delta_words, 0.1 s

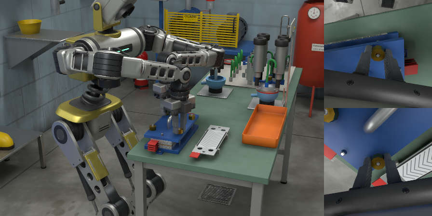R 60 647 1455, 0 100 0, 77 0 64, 24. L 17 646 1632, 0 100 0, 70 0 72, 24. Base. Camera 708, 0 36 93, 100 0 0

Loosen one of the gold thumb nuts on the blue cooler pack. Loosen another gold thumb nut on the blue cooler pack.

R near 1 tipaway 0 close 24 L tipaway 0 close 24 B500500500
